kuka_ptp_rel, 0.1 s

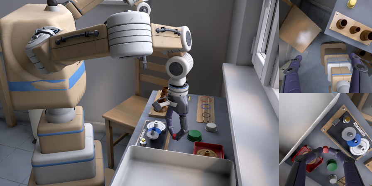R joints 120 46 -122 103 -73 14 37, 402 -355 834, 1 0 -100, -29 96 0, 12, tips 0 -14 145, 0 14 146. L joints 129 12 -113 100 -70 32 -93, 387 135 922, 0 0 -100, 0 -100 0, 126, tips 0 75 146, 0 -74 147. Torso joints 391. Base. Camera 160 -1008 1311, 17 89 -43, 98 -19 0

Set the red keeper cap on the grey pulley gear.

R: PTP_REL {A1 1.06, A2 -0.01, A3 1.01, A4 3.82, A5 -0.52, A6 0.42, A7 -0.14}
R: GRIP(0.0)
L: PTP_REL {A1 -0.02, A2 -0.03, A3 -0.02, A4 -0.05, A5 0.00, A6 0.00, A7 -0.02}
